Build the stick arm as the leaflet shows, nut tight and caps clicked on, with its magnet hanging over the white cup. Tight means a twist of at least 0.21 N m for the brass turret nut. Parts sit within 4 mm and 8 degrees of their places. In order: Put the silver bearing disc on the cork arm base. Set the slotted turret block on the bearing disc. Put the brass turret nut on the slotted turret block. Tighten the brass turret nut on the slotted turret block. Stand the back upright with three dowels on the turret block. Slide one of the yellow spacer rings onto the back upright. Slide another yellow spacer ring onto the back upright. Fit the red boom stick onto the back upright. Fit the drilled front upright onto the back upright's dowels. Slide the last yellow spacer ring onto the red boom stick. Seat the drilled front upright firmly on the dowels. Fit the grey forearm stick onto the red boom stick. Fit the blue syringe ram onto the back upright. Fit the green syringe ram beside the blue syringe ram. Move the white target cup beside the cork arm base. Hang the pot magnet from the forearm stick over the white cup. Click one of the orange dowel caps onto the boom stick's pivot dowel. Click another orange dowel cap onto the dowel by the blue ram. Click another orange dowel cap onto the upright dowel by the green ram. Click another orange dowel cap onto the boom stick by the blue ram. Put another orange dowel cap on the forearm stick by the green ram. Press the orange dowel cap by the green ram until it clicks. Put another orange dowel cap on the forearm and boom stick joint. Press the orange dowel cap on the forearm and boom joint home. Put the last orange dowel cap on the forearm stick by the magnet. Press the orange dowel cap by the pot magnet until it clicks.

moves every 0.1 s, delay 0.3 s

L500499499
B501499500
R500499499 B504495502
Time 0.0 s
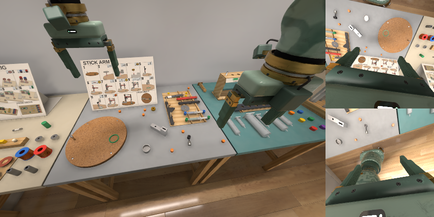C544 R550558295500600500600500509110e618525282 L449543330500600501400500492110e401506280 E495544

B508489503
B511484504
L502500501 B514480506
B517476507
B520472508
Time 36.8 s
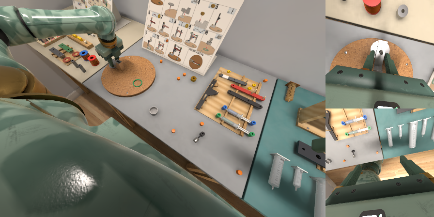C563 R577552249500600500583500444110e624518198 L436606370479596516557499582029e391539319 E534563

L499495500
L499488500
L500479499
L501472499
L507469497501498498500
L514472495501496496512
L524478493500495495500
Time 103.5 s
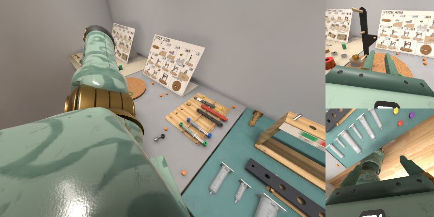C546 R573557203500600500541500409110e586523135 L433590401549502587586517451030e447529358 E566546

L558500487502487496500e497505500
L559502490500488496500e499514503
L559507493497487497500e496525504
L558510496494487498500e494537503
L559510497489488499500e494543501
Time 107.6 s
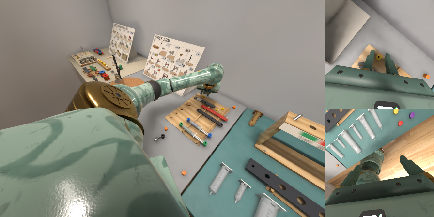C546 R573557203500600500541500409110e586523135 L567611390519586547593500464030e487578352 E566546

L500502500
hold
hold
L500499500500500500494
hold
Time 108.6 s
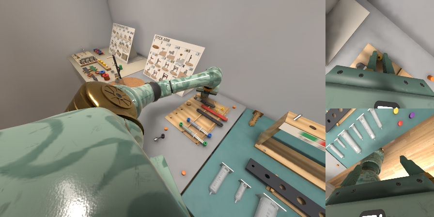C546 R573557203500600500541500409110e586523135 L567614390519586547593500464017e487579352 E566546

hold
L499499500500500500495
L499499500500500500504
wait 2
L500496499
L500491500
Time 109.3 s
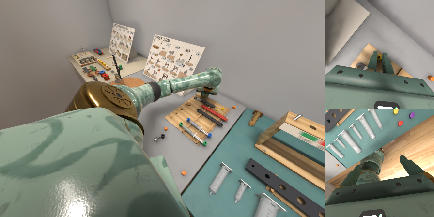C546 R573557203500600500541500409110e586523135 L567614390519586547593500464015e487579352 E566546

L499485500
L497481500501501500500
L494479502507504502500
L491478503514507503500
L485477502519510505500
L479476500522512508500
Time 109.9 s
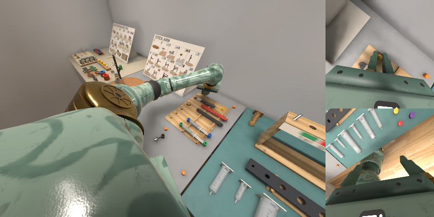C546 R573557203500600500541500409110e586523135 L567608390519586548593500463015e487578353 E566546

L471478496525513511500
L466482493527514514500
L461488491527514517500
L455494493526513519500
L449498498525511521500
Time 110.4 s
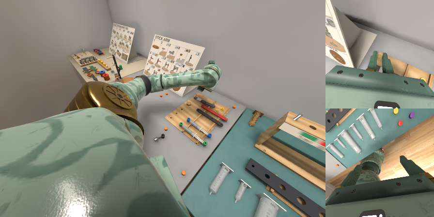C546 R573557203500600500541500409110e586523135 L559597390521569569585523452015e474573357 E566546

L444500504525508523500
L440501509524507525500
L438501512523506526500
L437500513521506527500
L437498513520506527500
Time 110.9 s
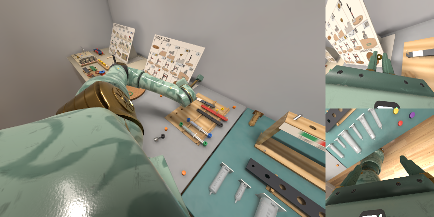C546 R573557203500600500541500409110e586523135 L532593387523532592552576460015e453559359 E566546

L437497512519507528500
L437496510517508530500
L437495509515509531500
L438495508513510531500
L439496508511511531500
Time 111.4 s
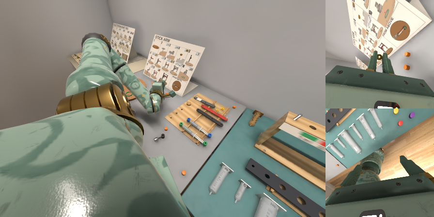C546 R573557203500600500541500409110e586523135 L499593393526507596503600492015e442533357 E566546

L439496508510511531500
L440497507508512532500
L441499506506513532500
L441503505504513532500
L442506506503514531500
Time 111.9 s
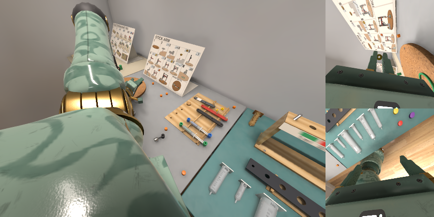C546 R573557203500600500541500409110e586523135 L466591397543505590449584520015e447517355 E566546

L444507508503515531500
L447507511503516530500
L455507515503517528500
L464507518504516524500
L475506518504514518500
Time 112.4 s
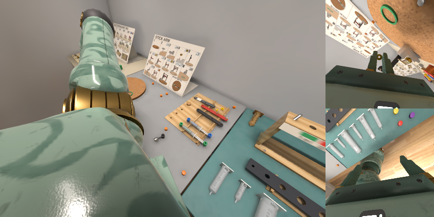C546 R573557203500600500541500409110e586523135 L435593401557528577420541544015e449522357 E566546

L486506516504512513500
L493505513504509508500
L497504509503506505500
hold
hold
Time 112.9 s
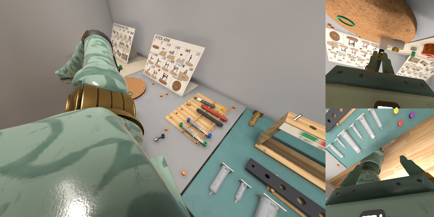C546 R573557203500600500541500409110e586523135 L418596409563548562428506569015e443534357 E566546

L499499500500500500500
hold
L500500500
hold
hold
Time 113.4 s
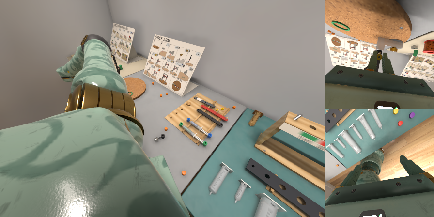C546 R573557203500600500541500409110e586523135 L417597412564549559432501573015e442536357 E566546

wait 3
L500506502501501499500
L500510503501502499500
L500508502
hold
hold
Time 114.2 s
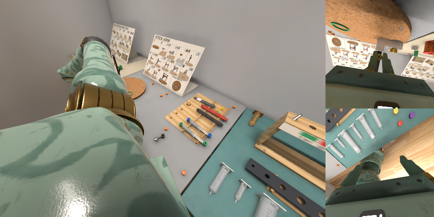C546 R573557203500600500541500409110e586523135 L417599412565548559432501574015e441537357 E566546

hold
hold
hold
L501499501
L502499502
L503500503
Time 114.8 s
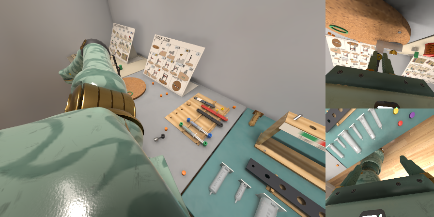C546 R573557203500600500541500409110e586523135 L417600413565548559433501574015e440539356 E566546

L504500503
L504499503
L504499504
L504500504
L503499503
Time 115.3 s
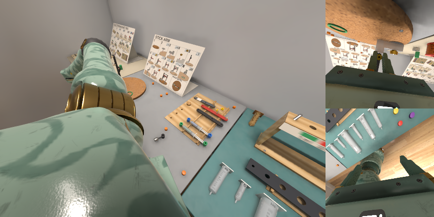C546 R573557203500600500541500409110e586523135 L419600414565548559433501574015e440539357 E566546

L503499503
L504500504
L504500504
L503499503
L503499503
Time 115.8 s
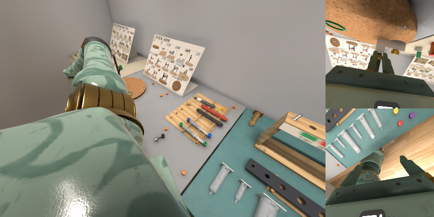C546 R573557203500600500541500409110e586523135 L421600416565548559433501574015e441538357 E566546

L504500503
L504500503
L503499503
L503499503
L504499503
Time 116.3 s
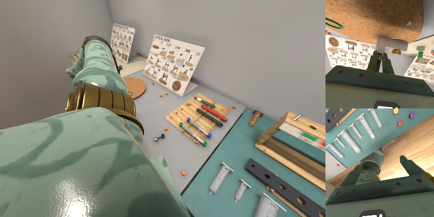C546 R573557203500600500541500409110e586523135 L423600418565548559433501574015e442537357 E566546

L504499503
hold
L500500501
hold
hold
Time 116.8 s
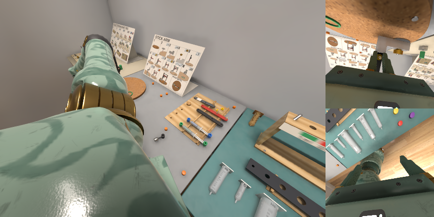C546 R573557203500600500541500409110e586523135 L425600420565548559433501574015e443536357 E566546

hold
L500499500501500500510
L500499500501500500509
hold
hold
hold
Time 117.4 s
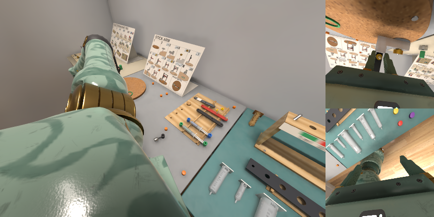C546 R573557203500600500541500409110e586523135 L425600420565548559433500574024e443536357 E566546

hold
hold
hold
hold
hold
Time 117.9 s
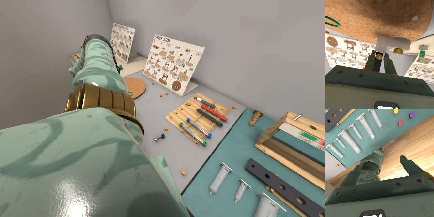C546 R573557203500600500541500409110e586523135 L425600420565547559433500574024e443536357 E566546

hold
hold
hold
hold
hold
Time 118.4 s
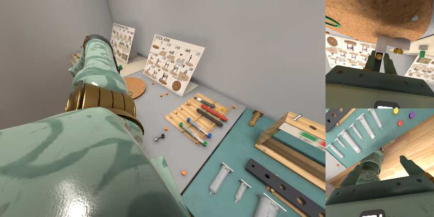C546 R573557203500600500541500409110e586523135 L425600420565547559433500574024e443536357 E566546

hold
L495500495
L489500489
L484499483
L482498480500499499500
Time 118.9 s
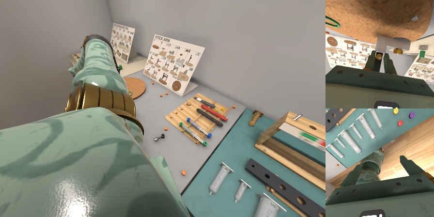C546 R573557203500600500541500409110e586523135 L425600420565547559433500574024e443536357 E566546

L486496479500492495500
L494492480501485492500
L504488481502481488500
L514485482504480485506
L526483486506479481500
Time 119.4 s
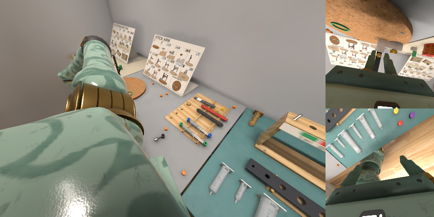C546 R573557203500600500541500409110e586523135 L418599411563546562429502570024e441537357 E566546

L537482489508479477500
L545482494509481475500
L549483499509482473500
L553486502508482472500
L554491502506483472500
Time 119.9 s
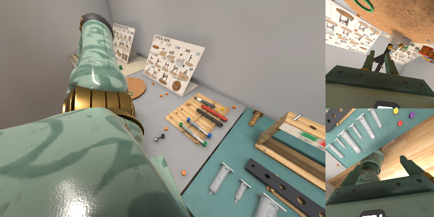C546 R573557203500600500541500409110e586523135 L430590402542519589411527537030e448523357 E566546

L556501498501484473500
L556510494496486474500
L558514491492488475500
L558514490489489477500
L559514489486491479500
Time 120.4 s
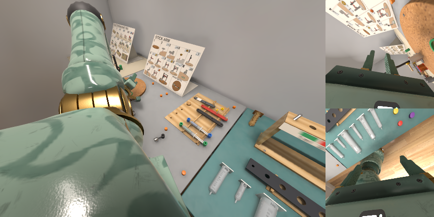C546 R573557203500600500541500409110e586523135 L459587401512497599427567511030e444517354 E566546

L560513488485493480500
L561511487483494481500
L561509486481495481500
L561506484479497482500
L562504482478498482500
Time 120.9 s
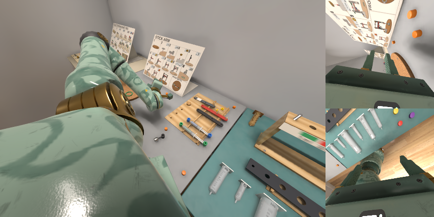C546 R573557203500600500541500409110e586523135 L492594395496519598461590481030e441534357 E566546

L563503481478499482500
L563501480477500483500
L562499478476501484500
L562497476475501484500e540521500
L561496475474501485500
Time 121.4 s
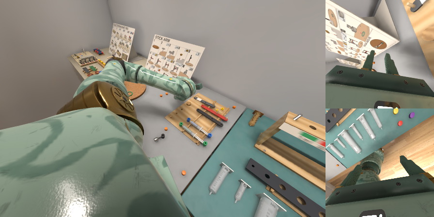C546 R573557203500600500541500409110e586523135 L526597386504557582493582444030e453556360 E566546

L561495474473501486500
L558497473473500488500
L554500472473499491500
L543507474476499494500
L531515478480498498500
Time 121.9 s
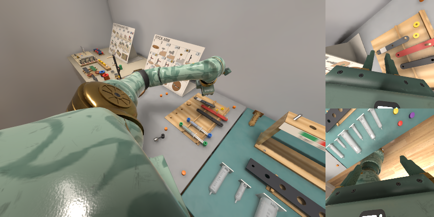C546 R573557203500600500541500409110e586523135 L560594373524585546510545411030e475568359 E566546

L519520483484498501500
L512522486487498502500
L507519490490498502500
L503513493494498502500
L500507496497499502500
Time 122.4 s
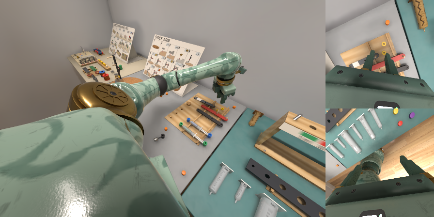C546 R573557203500600500541500409110e586523135 L578600360529595511514507401030e494572354 E566546

hold
hold
hold
hold
hold
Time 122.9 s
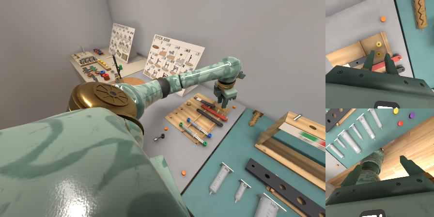C546 R573557203500600500541500409110e586523135 L580605358526597503516499401030e497574352 E566546

hold
hold
hold
hold
hold
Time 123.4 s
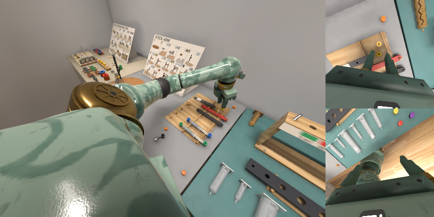C546 R573557203500600500541500409110e586523135 L580605358526597504516500401030e497574352 E566546

hold
L499508499500500499500
L498516499
L498517499
L499514499
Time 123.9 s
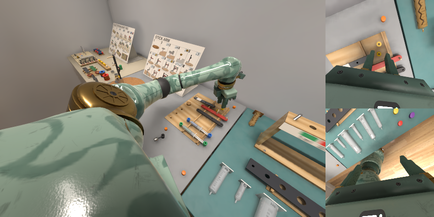C546 R573557203500600500541500409110e586523135 L580605358526597504516500401030e497574352 E566546

L500510499
L500508500
L499505500
L499503500
hold
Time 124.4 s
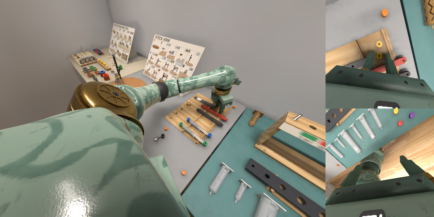C546 R573557203500600500541500409110e586523135 L580613358526596504516499401030e495578350 E566546

L500500499
L500500499500500500494
hold
hold
L500499500500500500494
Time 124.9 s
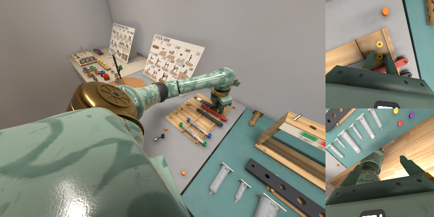C546 R573557203500600500541500409110e586523135 L580615358526596504516499401030e495579350 E566546

hold
L499499500500500500494
hold
hold
hold
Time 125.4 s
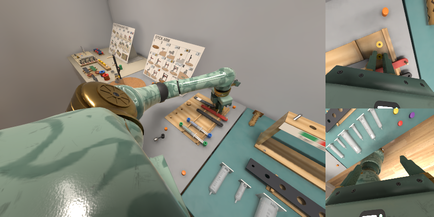C546 R573557203500600500541500409110e586523135 L580615358526596504516499401016e495579350 E566546

L500500500501500500494
hold
hold
hold
hold
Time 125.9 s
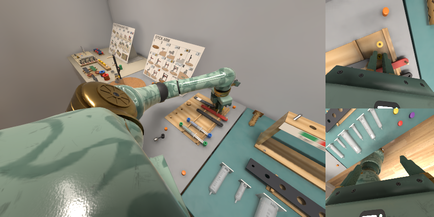C546 R573557203500600500541500409110e586523135 L580615358526596504516500401015e495579350 E566546

hold
hold
hold
hold
hold
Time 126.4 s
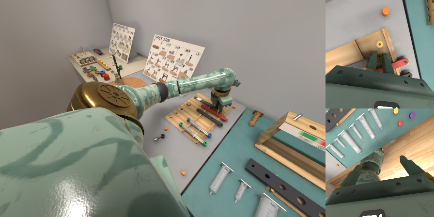C546 R573557203500600500541500409110e586523135 L580615358526596504516500401015e495579350 E566546

hold
hold
hold
hold
hold
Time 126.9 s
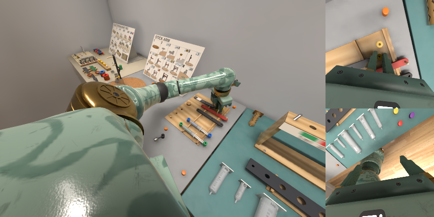C546 R573557203500600500541500409110e586523135 L580615358526596504516500401015e495579350 E566546

L500495499
L500490499
L500485500e502497501
L500481501501501499500
L501473504507504497500
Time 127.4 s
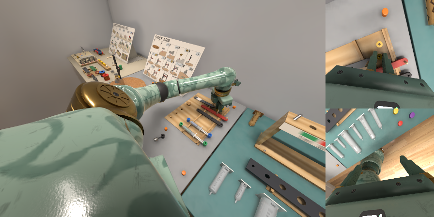C546 R573557203500600500541500409110e586523135 L580613358526596504516500401015e495578350 E566546

L501466507514506495500
L496466511518507496500
L489472516520507498500
L478481522524507502500
L467488526527506506500
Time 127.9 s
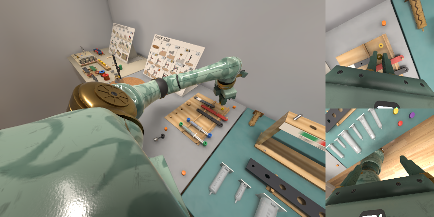C546 R573557203500600500541500409110e586523135 L580599360532593516510514401015e495575352 E566546

L456494529529505510500
L449498531530504513500
L445500530530503516500
L442500528530502518500
L439498527530501519500
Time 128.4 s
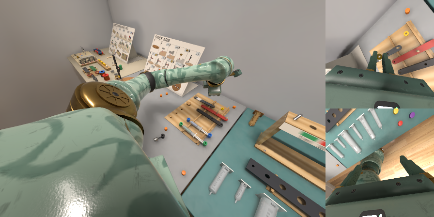C546 R573557203500600500541500409110e586523135 L563592373528578556494559419015e482570357 E566546

L437495525529501520500
L436493523527501521500
L435492521527501521500
L435490519526501522500
L436488517524502523500
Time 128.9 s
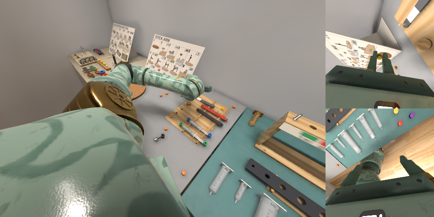C546 R573557203500600500541500409110e586523135 L531590387510543590466586462015e459560360 E566546

L436486515523503523500
L437484512522503524500
L437482510520504525500
L438481509518505525500
L440479508516507526500
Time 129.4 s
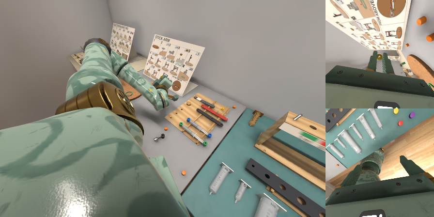C546 R573557203500600500541500409110e586523135 L497584396506501600431572503015e442539357 E566546

L441478508514507527500
L442476508512507527500
L443475507510508528500
L443475508507509529500
L444475509505509529500
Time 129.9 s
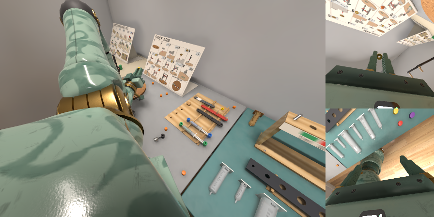C546 R573557203500600500541500409110e586523135 L465574400525479594408527530015e441516352 E566546

L445476511503509530500
L447479512500509530500
L455486513498509527500
L464495513496507522500
L473504511495506517500
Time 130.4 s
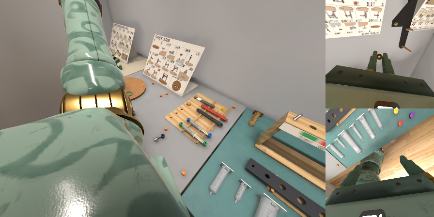C546 R573557203500600500541500409110e586523135 L435561405551491585416473548015e447506350 E566546

L481509509495505513500
L487510507496504509500
L491509505496503505500
L495506502
L499502500500500501500
